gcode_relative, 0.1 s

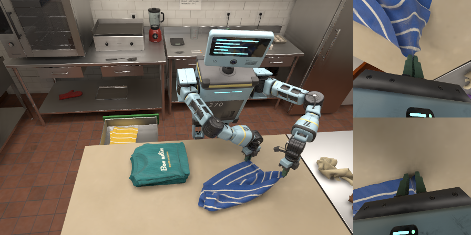R 334 154 833, 1 1 -100, -29 96 0, 17. L 551 257 967, 14 0 -99, -41 91 -6, 2. Base. Camera 1169 -465 2004, -74 11 -67, 12 99 3

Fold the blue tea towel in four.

T1 G91 G1 X0.5 Y-1.2 Z0.0 A0.0 B0.0 C0.0 S14.2
T2 G91 G1 X0.0 Y0.0 Z0.0 A0.0 B0.0 C0.0 S0.0
